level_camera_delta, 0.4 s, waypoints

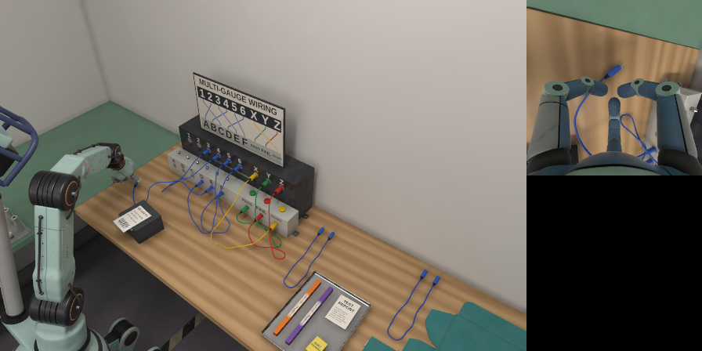R -566 1114 1318, 1 87 50, 88 -25 41, 15, tips 0 -19 131, 12 7 131, -12 7 130. Base. Camera 1186, -2 65 76, 100 3 0

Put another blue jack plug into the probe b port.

R499505501501502499506t500500502i504503502m496502502 B500500500
